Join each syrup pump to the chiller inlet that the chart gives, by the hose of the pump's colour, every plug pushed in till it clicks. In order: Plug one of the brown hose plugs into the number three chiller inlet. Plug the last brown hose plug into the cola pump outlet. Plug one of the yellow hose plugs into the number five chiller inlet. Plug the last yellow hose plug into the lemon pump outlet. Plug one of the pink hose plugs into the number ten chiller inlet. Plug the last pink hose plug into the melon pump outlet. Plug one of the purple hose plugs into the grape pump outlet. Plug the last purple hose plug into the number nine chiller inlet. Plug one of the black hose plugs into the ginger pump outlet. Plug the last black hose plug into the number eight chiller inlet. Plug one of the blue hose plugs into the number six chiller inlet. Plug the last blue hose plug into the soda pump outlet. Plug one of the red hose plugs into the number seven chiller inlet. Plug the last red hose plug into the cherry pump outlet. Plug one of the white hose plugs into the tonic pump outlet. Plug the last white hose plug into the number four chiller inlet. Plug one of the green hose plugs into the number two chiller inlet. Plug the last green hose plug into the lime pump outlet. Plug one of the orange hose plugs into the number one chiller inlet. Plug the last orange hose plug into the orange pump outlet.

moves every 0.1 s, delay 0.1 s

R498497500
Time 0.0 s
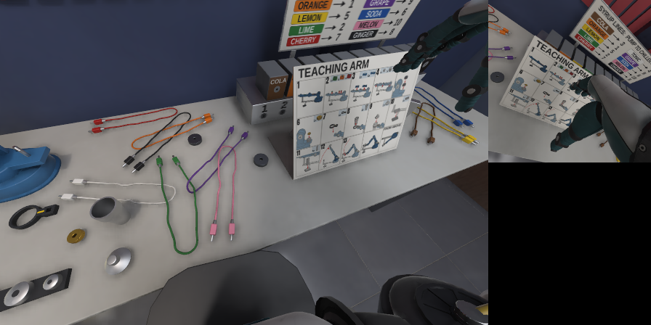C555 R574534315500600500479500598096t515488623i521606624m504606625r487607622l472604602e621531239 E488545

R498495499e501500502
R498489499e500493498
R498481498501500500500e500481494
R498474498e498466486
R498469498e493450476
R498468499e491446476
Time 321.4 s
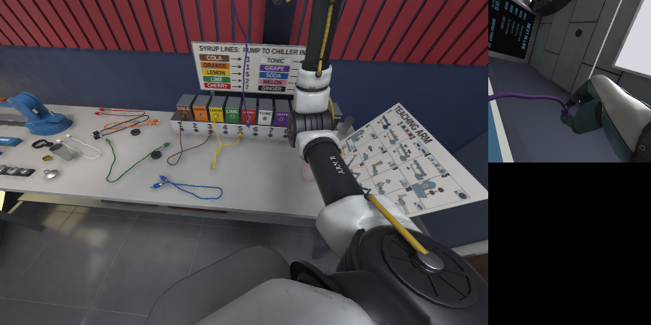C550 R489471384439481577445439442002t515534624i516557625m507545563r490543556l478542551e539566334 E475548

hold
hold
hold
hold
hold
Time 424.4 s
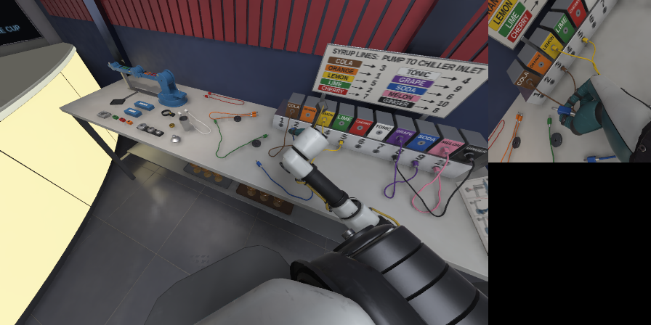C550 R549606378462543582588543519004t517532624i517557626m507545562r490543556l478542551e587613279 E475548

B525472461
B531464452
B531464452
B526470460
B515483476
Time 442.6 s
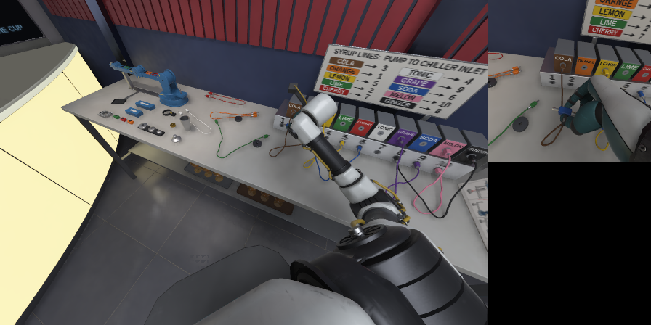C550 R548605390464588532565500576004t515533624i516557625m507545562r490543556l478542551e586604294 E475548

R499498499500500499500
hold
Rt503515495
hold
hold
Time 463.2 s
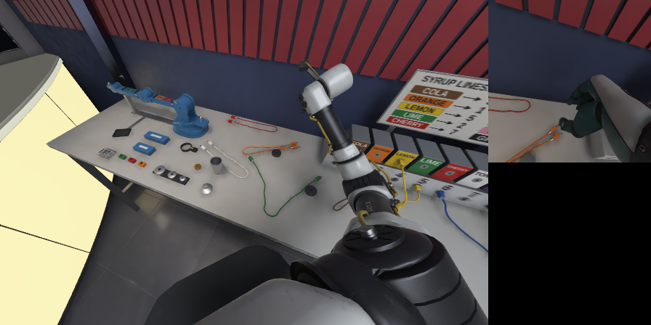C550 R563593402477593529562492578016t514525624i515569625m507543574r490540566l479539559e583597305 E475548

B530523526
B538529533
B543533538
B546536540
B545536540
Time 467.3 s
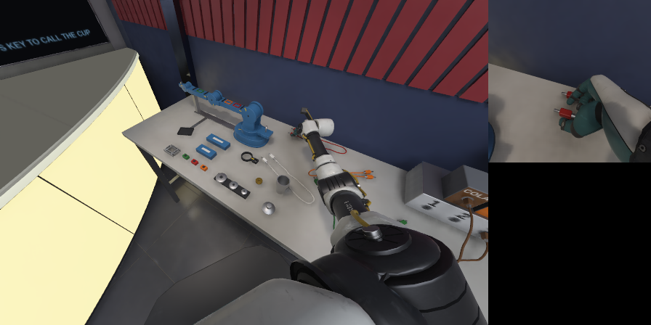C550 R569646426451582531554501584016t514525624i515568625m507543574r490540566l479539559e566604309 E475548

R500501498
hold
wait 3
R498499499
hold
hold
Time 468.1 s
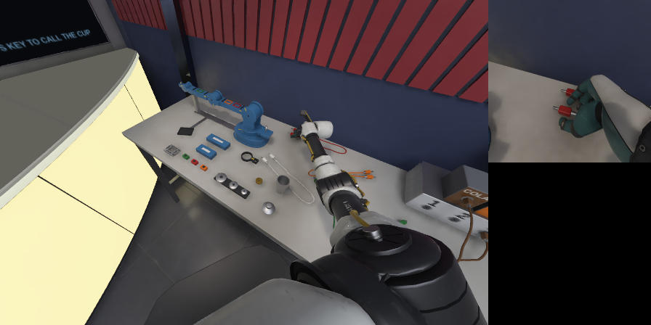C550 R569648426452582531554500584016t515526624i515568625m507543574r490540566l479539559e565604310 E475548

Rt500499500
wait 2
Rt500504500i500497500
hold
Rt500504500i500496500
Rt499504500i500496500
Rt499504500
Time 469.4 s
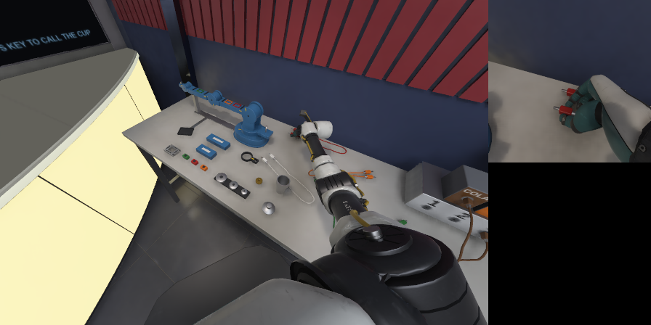C550 R569648426452582531554500584004t516533625i516561625m507543574r490540566l479539559e565604310 E475548

Rt501524490i504476490m500500497r500500497l500501498
Rt502528487i505472486r500500497l501500497
R499498498t502526489i504474488m500500497r500500497l501500497
Rt501517493i501481492m500500497r500500497l501501497
Rt501513495i502485494m500500497r500500497l501500498
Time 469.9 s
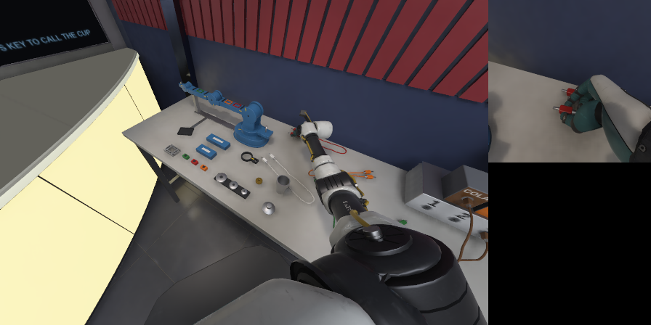C550 R569648426452582531554500584001t516536624i516560625m507544571r490540563l479539556e565604310 E475548

Rm500500497r500500497l500500498
Ri502486495m500500497r500501497l500500498
R499496498
R499487498m500500497r500501498l500501498
R499475498500500499500
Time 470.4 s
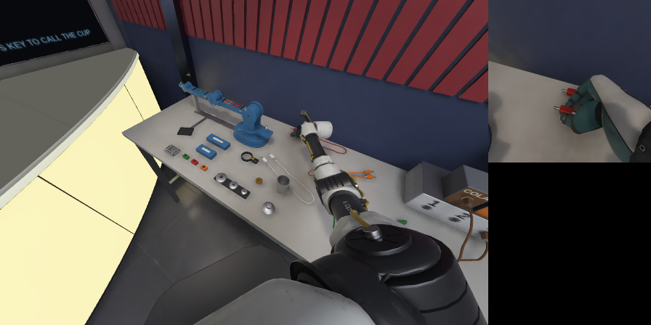C550 R569648426452582531554500584002t516535624i516560625m507544567r490541558l479540553e565605310 E475548

R498459497499499497500
R498451495497498495500m500501498r500501499l500501499
R498446493497498494500t501517494i503482493
R499446492497498494500t502521492i504479491r499501499
R499446491498499494500t503524490i505476489r499502499l500501500
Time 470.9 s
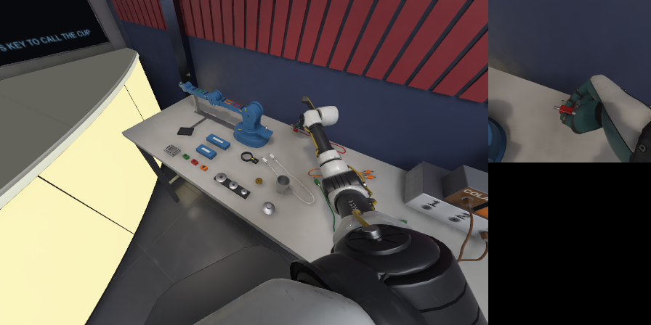C550 R568632425455585528553500585002t516535624i516560625m507545563r490542557l478541551e570602309 E475548

R500446490499500494500t503527488i505473487
R501447489501500494500t503530486i506470485r500501500
R503447489502501493500t504531485i507469484
R504448488503502494500
R503448488503503495500t503528487i506472486
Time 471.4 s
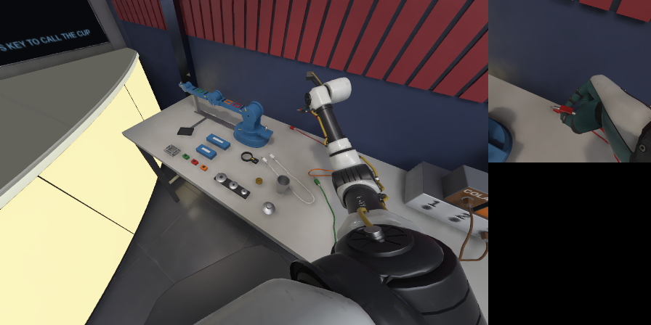C550 R569604420466590528553494585002t516536624i516559625m507545563r490543556l478542551e575596311 E475548

R504448487504503495500t503531485i506469484
R504448487505503495500
R504449486506504495500t503524490i505475489r500500499
R504449486506504496500t502516494i503483493m500501499l500500499
R504449486507504497500t501513496i502486495
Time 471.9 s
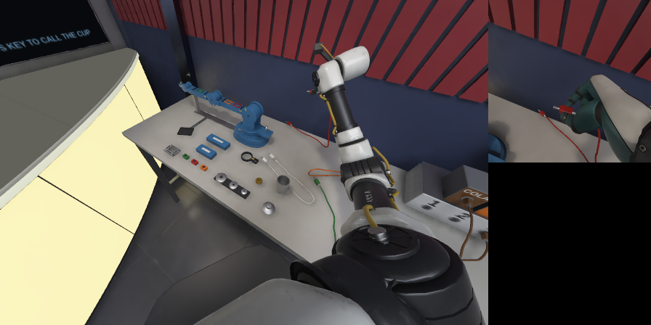C550 R572579415476590536557483581002t517536624i516559625m507545563r490543556l478542551e578590313 E475548

R504448485508504498500
R503450484509504498500l501500500
R503449484510505498500
R502450484511505499500
R500450484512504501500
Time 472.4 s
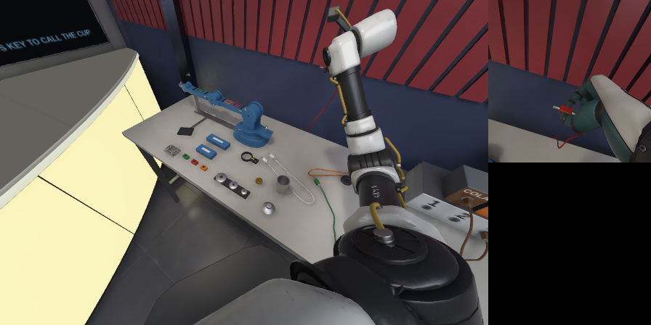C550 R574554408483584551562469572003t517535624i516559625m507546562r490543555l478542550e580583315 E475548

R500450484513503501500
R500450484513503502500
R498450484514502503500
R496451485515502504500
R494450485516501505500
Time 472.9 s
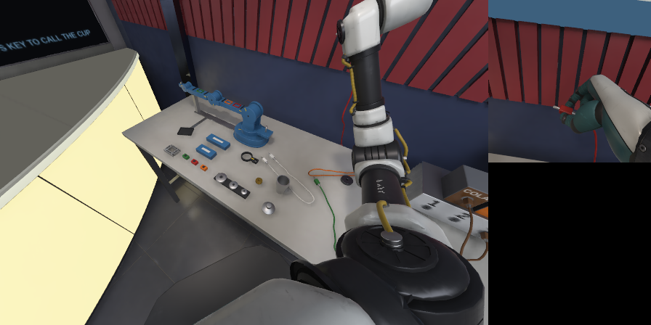C550 R575530402484571569567456560003t517535624i516559625m507546562r490543555l478542550e581577317 E475548

R492450486516499506500
R490451486517498506500
R488452485517498507500
R484454485517497509500
R481456484516496510500
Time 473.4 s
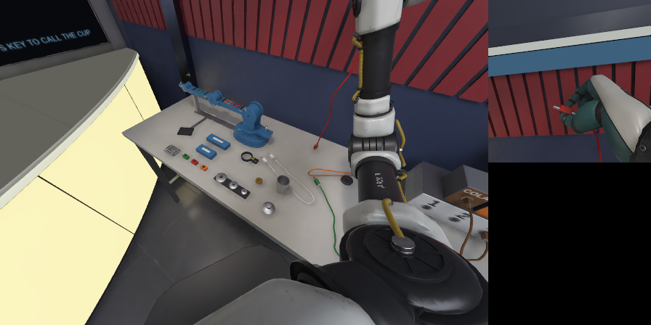C550 R571505396477547585571448547003t517535624i516559625m507546562r490543555l478542550e576573322 E475548

R476460483515494509500
R471463481514492509500
R467468479513491509500
R464471478512490510500
R462474478511489509500
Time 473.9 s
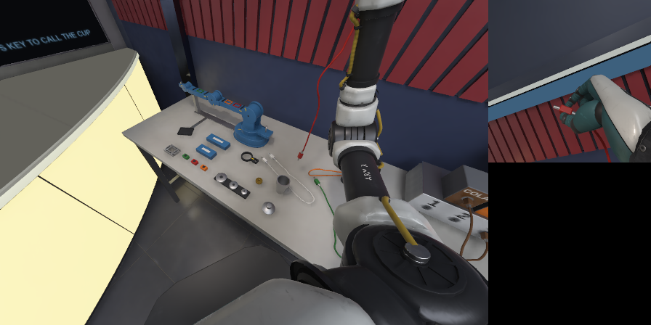C550 R558485387462520590575449542003t517535624i516559625m507546562r490543555l478542550e563569328 E475548

R461476478510488509500
R460478478509487509500
R458480478508486509500
R458482480506485509500
R456484481505484508500
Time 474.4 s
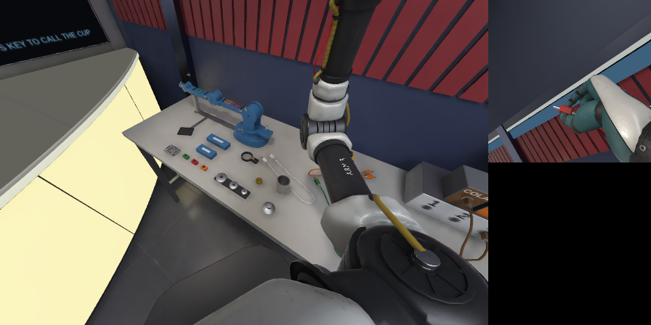C550 R538474377443497582573453550003t517535624i516559625m507546562r490543555l478542550e545567333 E475548

R455485481504484508500
R456487482504484508500
R460488483503485507500
R468490486502487505500
R481493490501492503500
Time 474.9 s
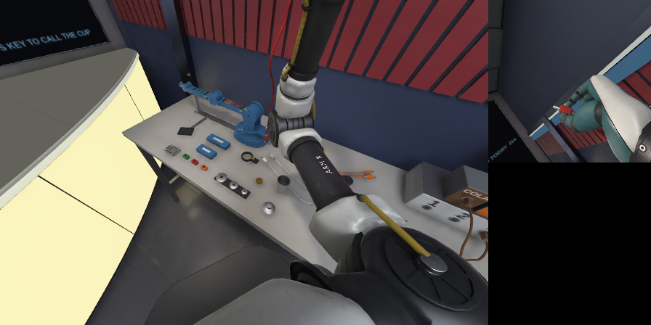C550 R517467368424483563564459565003t517535624i516559625m507546562r490543555l478542550e525565333 E475548

R493496495
hold
hold
hold
hold
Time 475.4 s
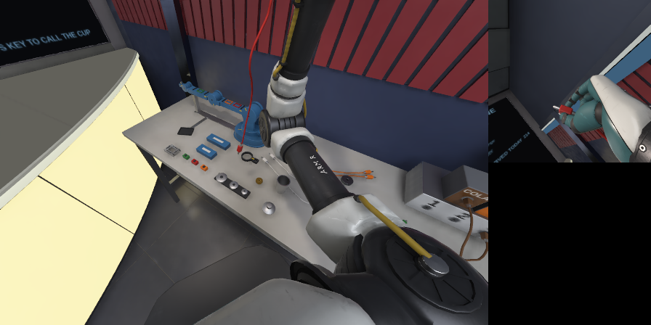C550 R512466366421480558560460569003t517535624i516559625m507546562r490543555l478542550e520564333 E475548

hold
B498499500
B493497499
B487493499
B480490498
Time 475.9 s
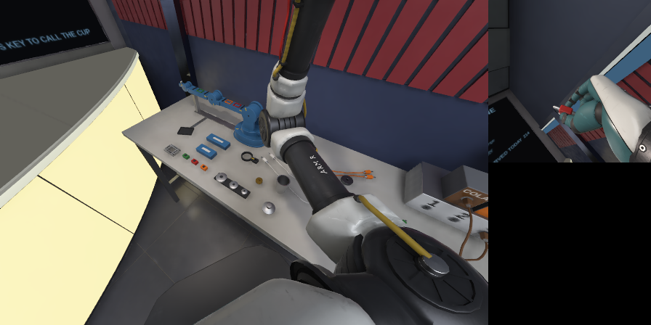C550 R512466366421480558560460569003t517535624i516559625m507546562r490543555l478542550e521564332 E475548

B474487497
B469484496
B464481496
B459479495
B455478495
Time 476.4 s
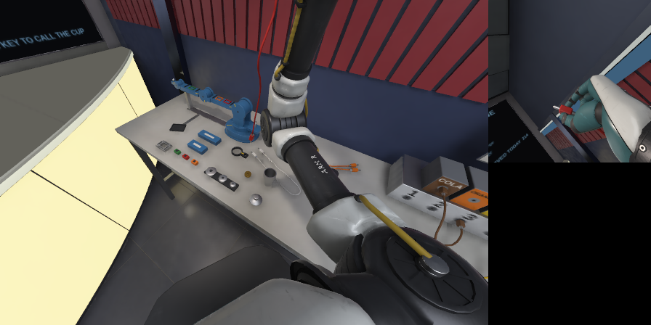C550 R512465366421480558560460569003t517535624i516559625m507546562r490543555l478542550e522564332 E475548

B453476495
R498498497 B450475494
B448474494
B446473494
B446473494
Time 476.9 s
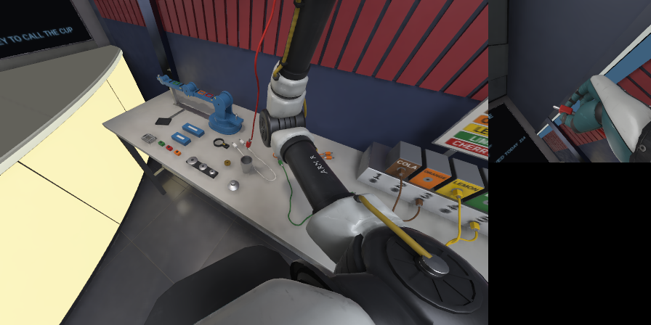C550 R512466366421480558560460569003t517535624i516559625m507546562r490543555l478542550e523564330 E475548

B446473493
B448474494
B449474494
B452476495
B456478495
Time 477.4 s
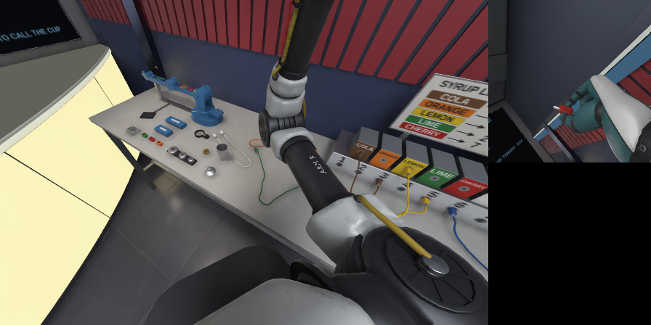C550 R512466366421480558560460569003t517535624i516559625m507546562r490543555l478542550e520564333 E475548

B460480495
B464481496
B470484497
B475487497
B480490497
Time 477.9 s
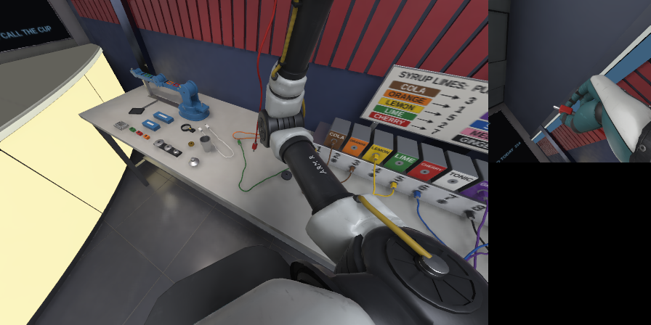C550 R511465366421480557560460569003t517535624i516559625m507546562r490543555l478542550e521564332 E475548

B487494498
B493497499
B497498500
B495497500
B490494499
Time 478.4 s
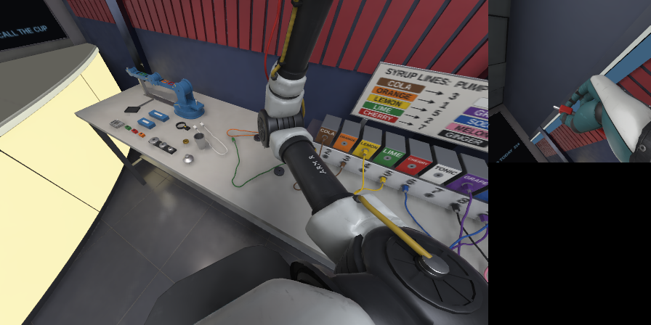C550 R511465366421480557560460569003t517535624i516559625m507546562r490543555l478542550e519564333 E475548

B484490498
B479487497
B474484497
B469481497
B465478496
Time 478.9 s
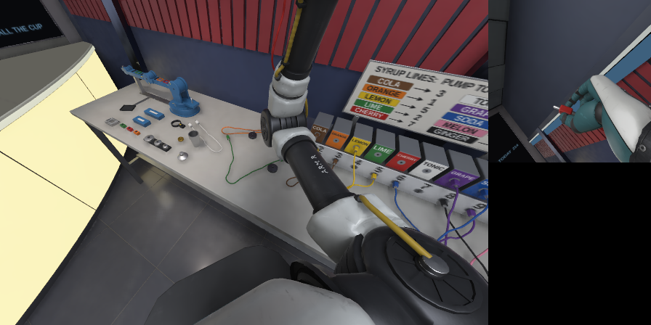C550 R513465365421480558560460569003t517535624i516559625m507546562r490543555l478542550e522564332 E475548

B461476495
B458474495
B455473495
B454472494
B452470494
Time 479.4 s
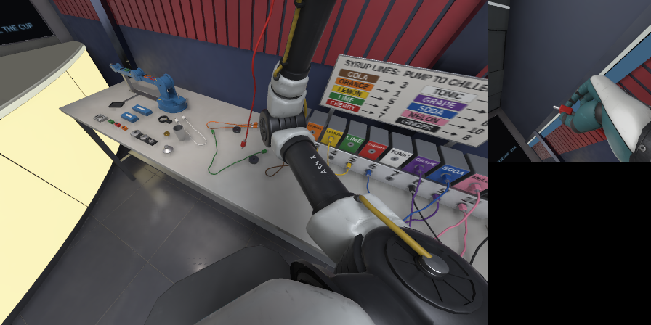C550 R512466366421480558560460569003t517535624i516559625m507546562r490543555l478542550e521564332 E475548

B451470494
B451470494
B452470494
B453470495
B454472495
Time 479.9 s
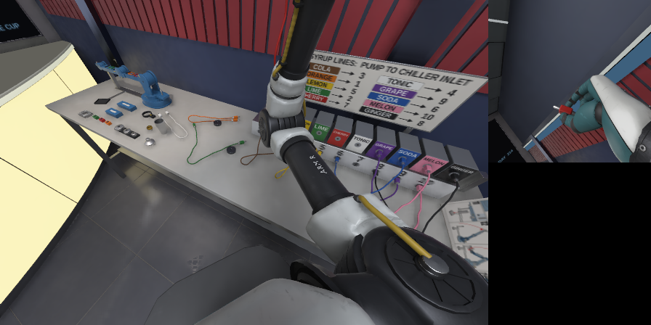C550 R512465366421480558560460569003t517535624i516559625m507546562r490543555l478542550e520564333 E475548

B457474495
B460475495
B463477495
B467480496
B472483497
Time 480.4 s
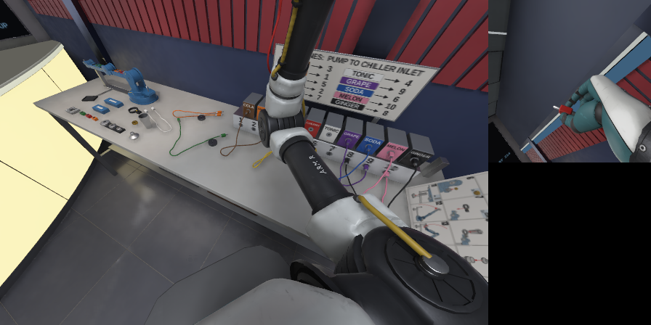C550 R511465366421480558560460569003t517535624i516559625m507546562r490543555l478542550e519564333 E475548

B477486497
B481488498
B486491498
B492495499
hold
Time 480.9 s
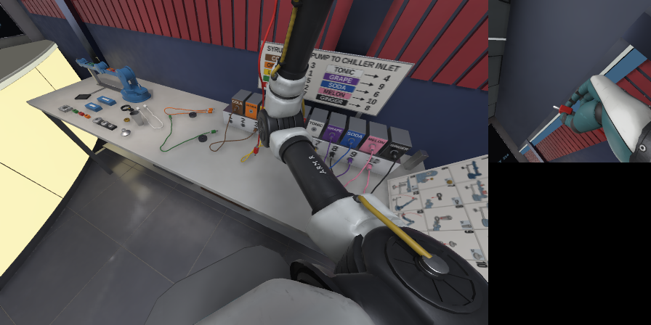C550 R511465366421480557560460569003t517535624i516559625m507546562r490543555l478542550e519564333 E475548

hold
hold
hold
hold
hold
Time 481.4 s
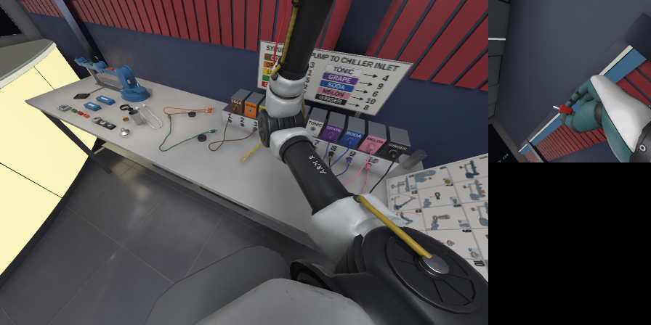C550 R511466366421480558560460569003t517535624i516559625m507546562r490543555l478542550e520564332 E475548

hold
hold
hold
hold
hold
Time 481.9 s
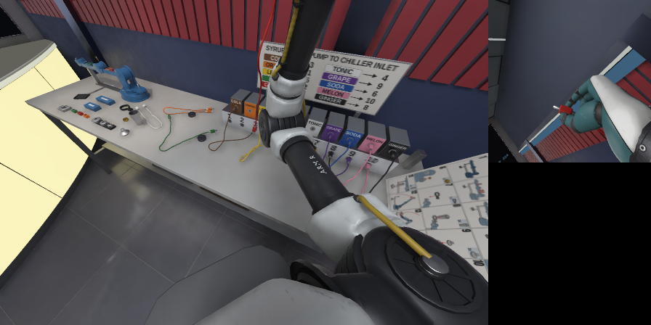C550 R512466366421480558560460569003t517535624i516559625m507546562r490543555l478542550e520564333 E475548

hold
Rt500514495i503485494m500499501l500500501
hold
hold
hold
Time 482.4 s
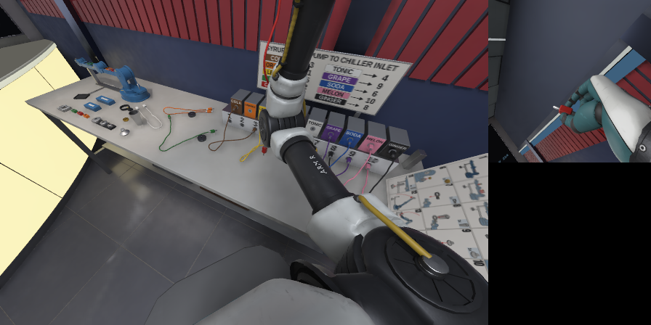C550 R512466366421480558560460569003t517534624i516559625m507545563r490543555l478542551e520564333 E475548

hold
hold
hold
hold
hold
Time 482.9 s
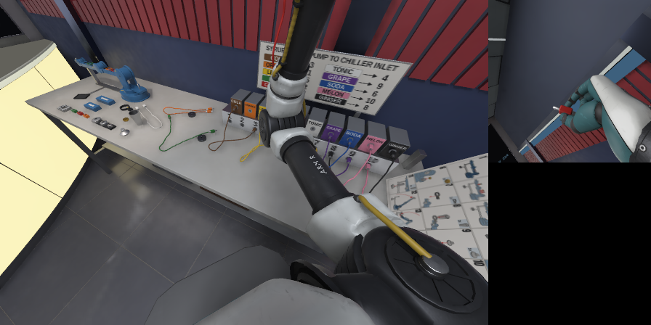C550 R512466366421480558560460569003t516534624i517559625m507545563r490543555l478542551e520564333 E475548

hold
hold
hold
hold
hold
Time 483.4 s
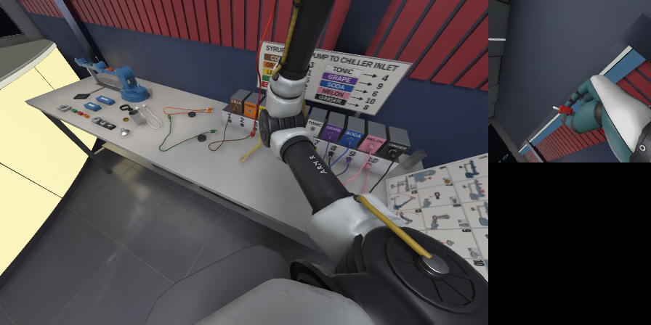C550 R512466366421480558560460569003t516534624i517559625m507545563r490543555l478542551e520564333 E475548

hold
hold
Rt502515495i502486495
hold
hold
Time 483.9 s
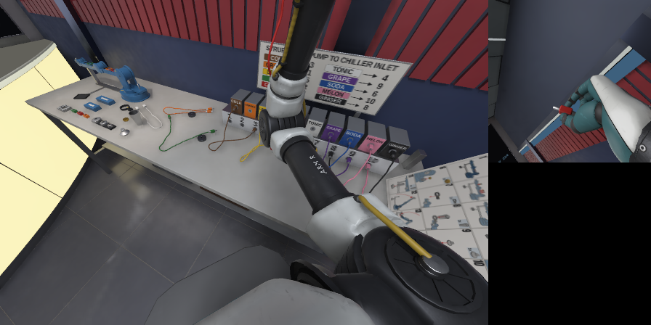C550 R512466366421480558560460569003t516534624i517559625m507545563r490543555l478542551e520564333 E475548

hold
hold
hold
hold
hold
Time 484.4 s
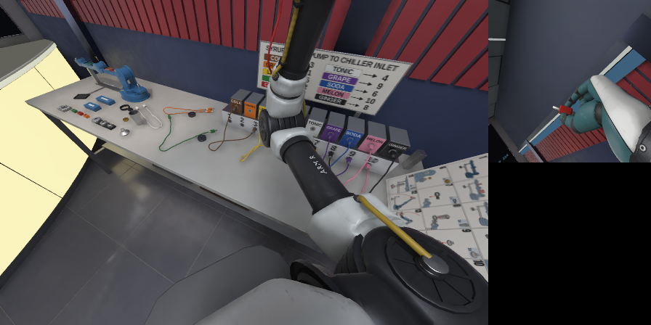C550 R512466366421480558560460569003t517534624i517559625m507545563r490543555l478542551e520564333 E475548

hold
hold
hold
hold
hold
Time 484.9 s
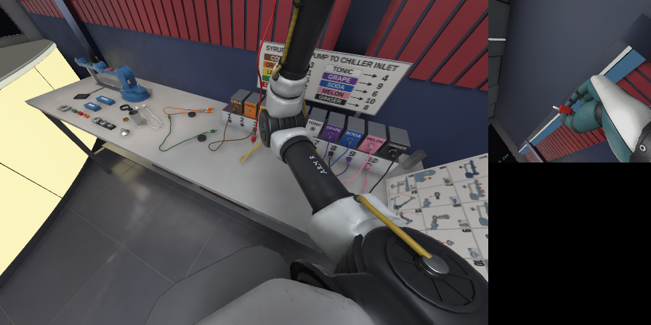C550 R512466366421480558560460569003t517534624i517559625m507545563r490543555l478542551e520564333 E475548

hold
hold
hold
hold
hold
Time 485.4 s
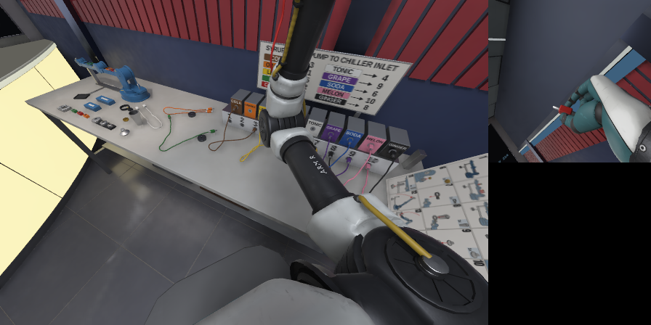C550 R512466366421480558560460569003t517534624i517559625m507545563r490543555l478542551e520564333 E475548

hold
hold
hold
hold
hold
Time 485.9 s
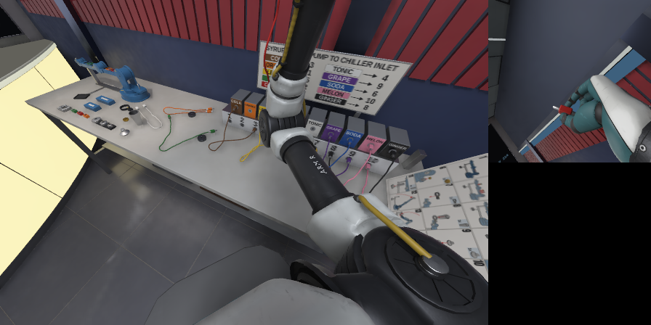C550 R512466366421480558560460569003t517534624i517559625m507545563r490543555l478542551e520564333 E475548

hold
hold
hold
hold
hold
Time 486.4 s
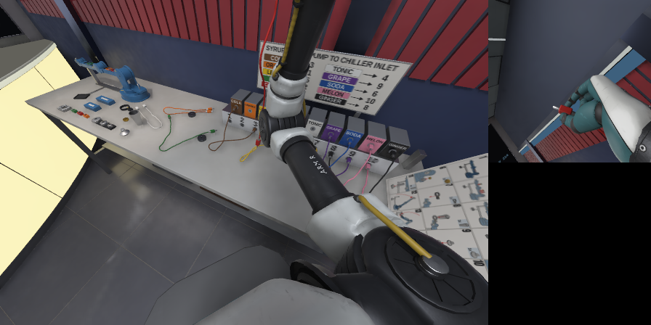C550 R512466366421480558560460569003t517534624i517559625m507545563r490543555l478542551e520564333 E475548

hold
Rt502515495i501486495
hold
hold
hold
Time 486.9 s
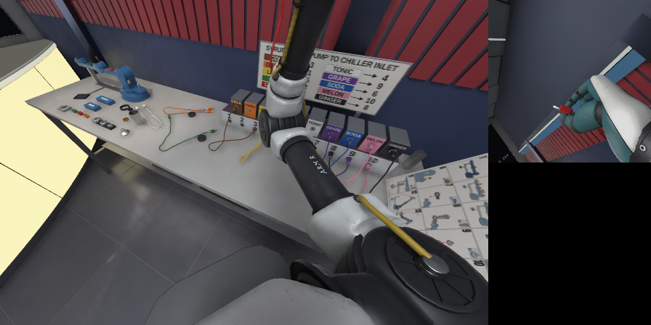C550 R512466366421480558560460569003t518534624i516559625m507545563r490543555l478542551e520564333 E475548

hold
hold
hold
hold
hold
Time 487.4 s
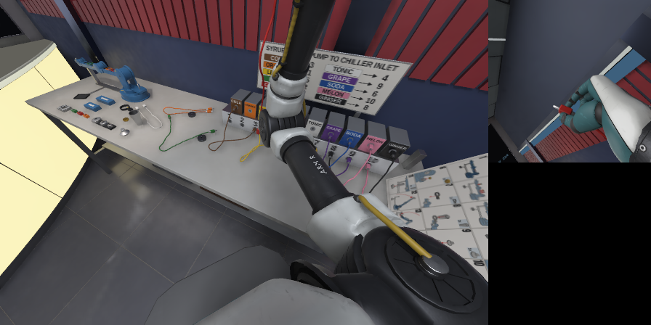C550 R512466366421480558560460569003t518534624i516559625m507545563r490543555l478542551e520564333 E475548

hold
hold
hold
hold
hold
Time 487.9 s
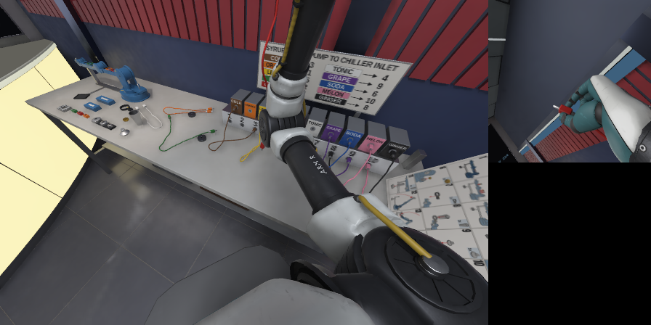C550 R512466366421480558560460569003t518534624i516559625m507545563r490543555l478542551e520564333 E475548

hold
hold
hold
hold
hold
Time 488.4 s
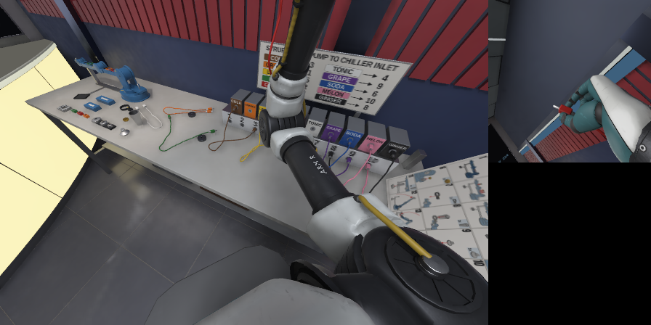C550 R512466366421480558560460569003t518534624i516559625m507545563r490543555l478542551e520564333 E475548

Rt500515495
hold
hold
hold
hold
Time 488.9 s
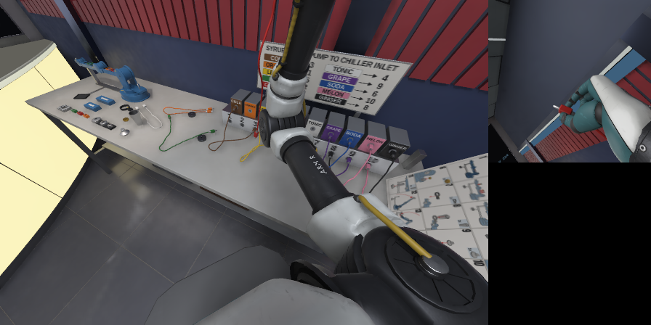C550 R512466366421480558560460569003t518534624i516559625m507545563r490543555l478542551e520564333 E475548

hold
hold
hold
hold
hold
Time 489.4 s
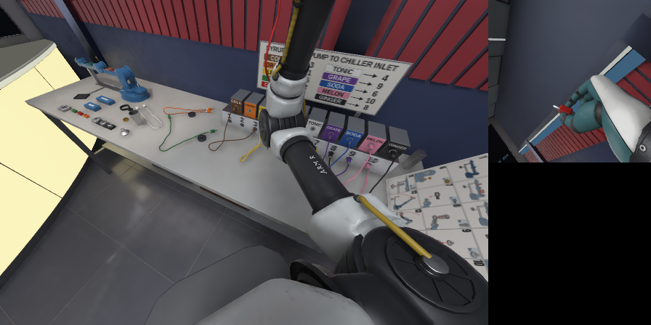C550 R512466366421480558560460569003t518534624i516559625m507545563r490543555l478542551e520564333 E475548

hold
R499501497t499514495
R497513495497502500500
R495527493493504501500
R493536492491505501500
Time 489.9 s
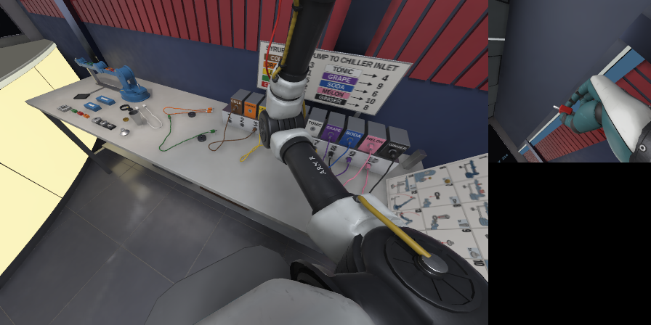C550 R512466366421480558560460569003t517534624i516559625m507545563r490543555l478542551e520565332 E475548

R493538492490505502500t500518494i503482493
R493538492489504502500t501521492i504479491
R494537492489503502500t502524490i505476489
R495538493488503503500t502527488i505473486
R496537493488503503500t503530486i506470484
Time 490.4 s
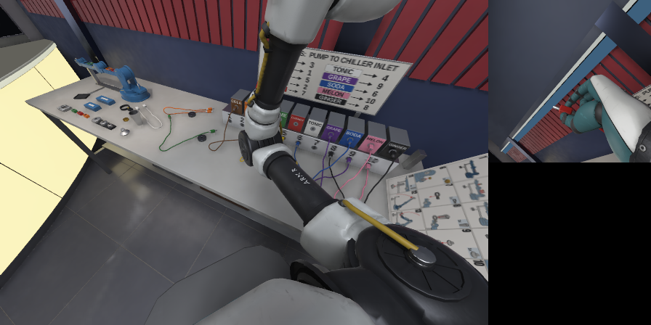C550 R509487363426489567567476570002t517535624i516559625m507545563r490543555l478542551e507576326 E475548

R497528495491502502500t503531485i506469483
R497518496494501501500
R498513497495501501500
R499512498495501501500t502524490i504475488m500500499
R499512498495501501500t501516494i503483493m500501499l500500499
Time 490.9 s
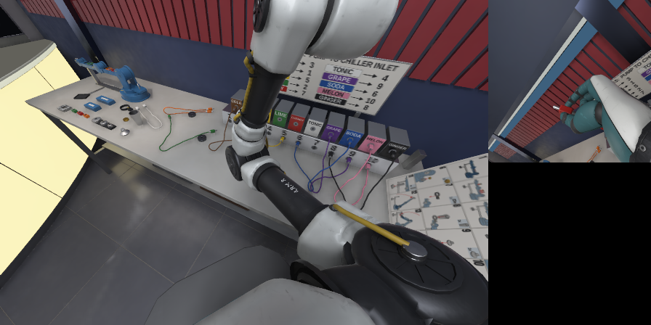C550 R508501362429496570570489570002t517535624i517559625m507545563r490543555l478542551e500582321 E475548

R498511498495501500500t501513496i502486495
R498509498496501500500l501500500
R498507498497501500500
R499509498497502500500
R499511498496502500500
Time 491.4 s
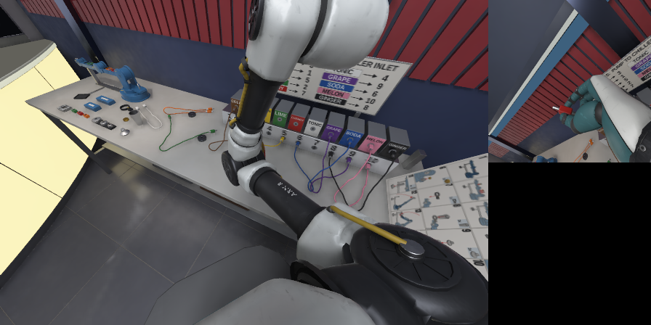C550 R508508362430501572572495570003t516534624i517559625m507546562r490543555l478542550e497584318 E475548

R499512498495501500500
R499513499494501501500
R499519500492502500500
R498527501490503500500
R499537502488505498500
